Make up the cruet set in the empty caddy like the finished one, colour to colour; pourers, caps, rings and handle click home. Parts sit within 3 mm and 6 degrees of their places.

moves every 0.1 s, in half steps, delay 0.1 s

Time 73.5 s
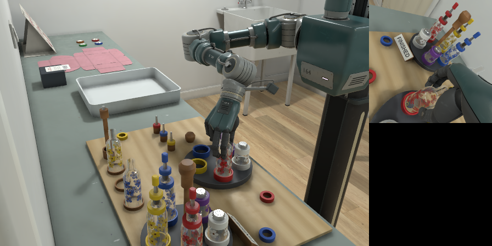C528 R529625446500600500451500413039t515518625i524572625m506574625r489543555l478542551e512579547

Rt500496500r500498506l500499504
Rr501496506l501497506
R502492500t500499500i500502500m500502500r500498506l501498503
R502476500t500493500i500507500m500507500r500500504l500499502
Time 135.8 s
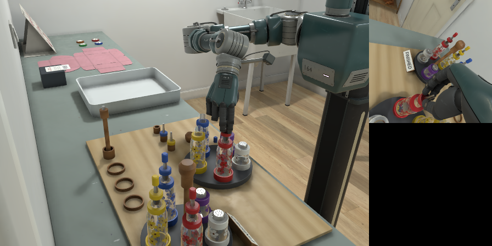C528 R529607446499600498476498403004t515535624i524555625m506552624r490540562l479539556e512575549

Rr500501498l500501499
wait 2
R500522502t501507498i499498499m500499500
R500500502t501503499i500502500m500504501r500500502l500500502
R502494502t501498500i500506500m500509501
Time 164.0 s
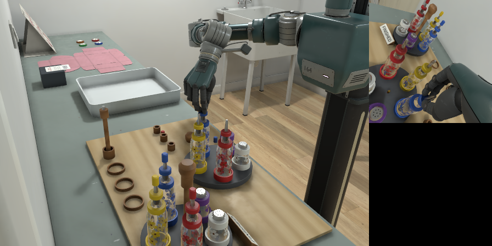C528 R515607476499600499452498412005t515533624i524554626m506552624r490540566l478539559e517577579

R503544504r500500497
Rl500501498
hold
Rr500501498
hold
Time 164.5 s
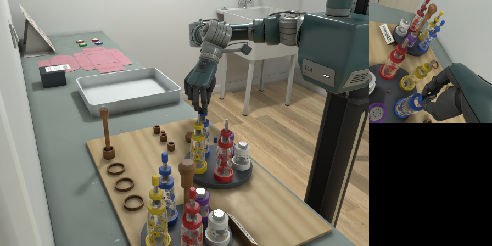C528 R515607476499600499452498412004t515534624i525553626m506553623r490540561l479540555e517578579

R502540502i498495498l500500499
R502520502t501504499i499498498m500501501r500500501l500500501
R502500502t501500500i500505499m500506502r500500503l500500502
R500492500t500497501i500509500m500510502r500500504l500500503
R502490500t500496501i499509500m500510502l500500503
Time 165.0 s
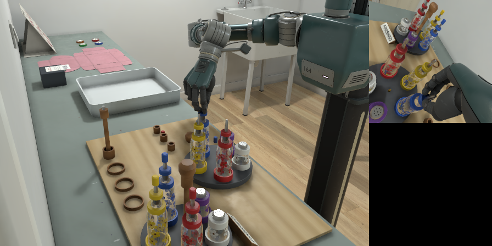C528 R515607476500600500452501412006t515534624i525556625m506555624r490541562l478540556e516577578

Rm500508501r500500502
Ri499502500m500502500r500500502
hold
R502498500l501499501
R502496500t500498500i500502500m500501500
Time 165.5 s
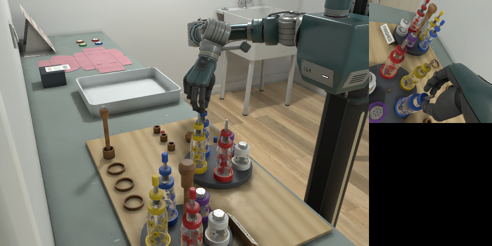C528 R515606476500600500452500412018t515531625i524563626m506564625r490541565l478540558e516577578

R504480499t500493500i500507500m500506500
R502460500500502500500
R495444507500508500500m500505500
R485448519500514500500e502468510
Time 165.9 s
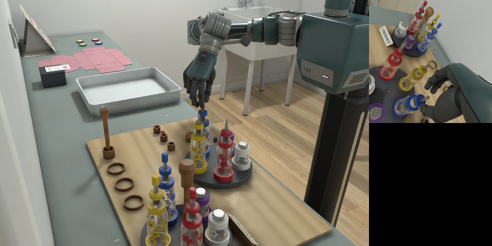C528 R515600477500600500451500413029t515525625i524569626m506569625r490541566l479539559e516575578

R466486538500518502500
R451532555500522502500
R446560562500524500500
R448568560500524500500
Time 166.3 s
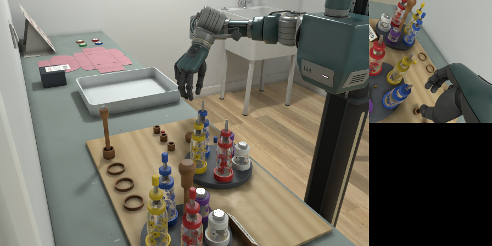C528 R506600486500600500439500421031t515524625i524570626m506570625r490541566l479539559e518572585

R451572557500524500500
R453572555500524502500
R453572555500524502500
R453574555500524500500
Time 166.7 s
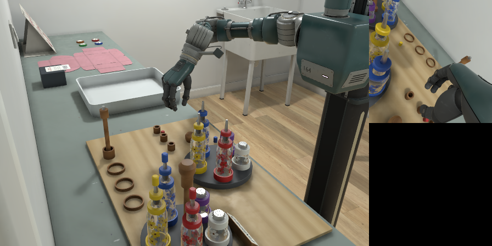C528 R495616498500600500426500433031t515524625i524570626m506570625r490541566l479539559e525577596

R455576555500524500500
R458574550500524502500
R464568541500522502500e513506514
R475560531500520500500e507508505
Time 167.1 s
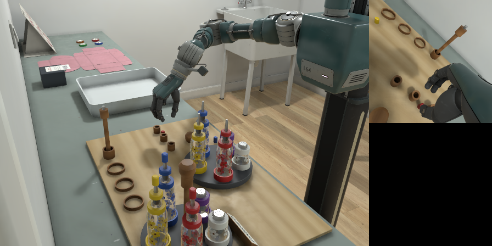C528 R485632510500600500415500447031t515524625i524570626m506570625r490541566l479539559e530581603

R485546519500516502500
R493534509500510502500
R498518502
hold
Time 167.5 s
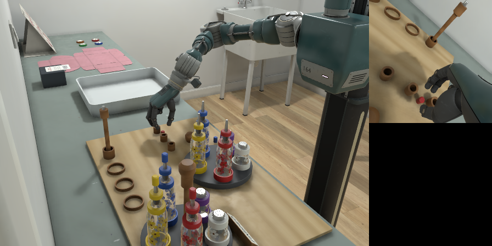C528 R481641513500600500410500455031t515524625i524570626m506570625r490541566l479539559e531583603

hold
hold
R502516500t500507500i500494500m500495500
R504534501
R504536501i500494500m500495500
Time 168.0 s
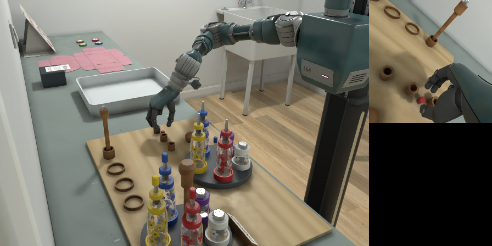C528 R481643513499600500410499456029t515525625i524569626m506569625r490541566l479539559e531584603

R502524500t500505500i500493500m500495500
R502512500t500505500i500494500m500495500
R504504499t500505500i500493500m500495500
Rt500505500i500493500m500495500
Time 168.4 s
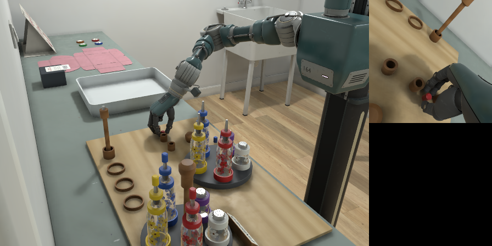C528 R481648514500600500410500456014t515532625i524560626m506562625r490541566l479539559e532586603

Rt500505500i500493500m500495500
Rt500501499i500498499m500495500
Rt501504498i499496498m500499499
Rt501509497i499495498m500498498r500500499l500500499
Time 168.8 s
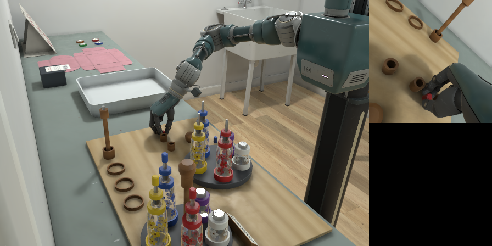C528 R481648514500600500410499456007t515534625i524555627m506558626r490541566l479539559e532586603

Rt501514496i499493498m500497498r500500497l500500497
R502494498t501511497i499494498
R502478498r500500497
R502456498500498500500t502509498i498494498r500500497l501501498
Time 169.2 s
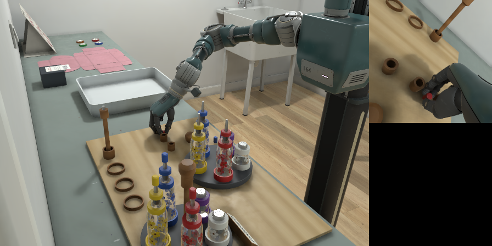C528 R481648514500600500410500456005t514536624i525555626m507558625r490541563l479539557e532586603

R502432500500496500500m499496498l501501498
R502414498500494500500r500500497l501501498
R507402491502492500500r500500497l500500498
R515396481502492500500e489466496
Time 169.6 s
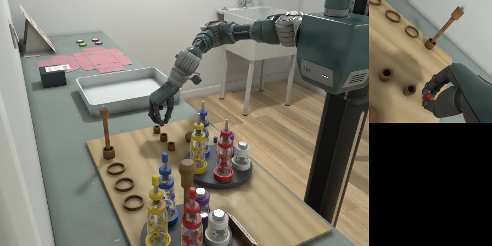C528 R481635513500600500411499453005t515536625i525555626m506558625r490541561l479540555e532582604

R526400465500494500500t502509497r500501498l500500498
R536406451500494500500
R546420437500494500500
R552430428500494500500t500508497r499501499l500501499
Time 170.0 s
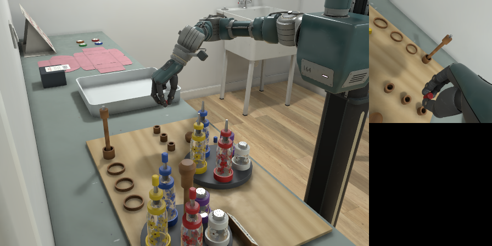C528 R486614507500600500414500449004t516537624i524554626m506558625r491541558l479540552e528576600

R557442421500492500500
R559450417500492500500e460482422
R562456414500494500500e461480417
R564460414500494500500e466482409
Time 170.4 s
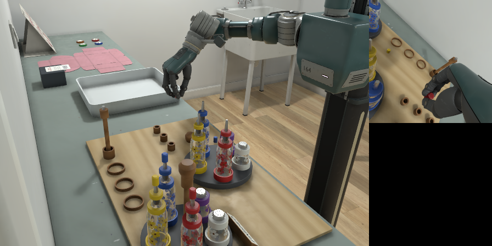C528 R498602491500600500417500444003t516537624i524553626m506559625r490542557l478541552e519574586

R564462414500494500500e471480404
R562462414500494500500t499507498i499497499m500494497r500501499
R562464414500492500500
R564464414500492500500
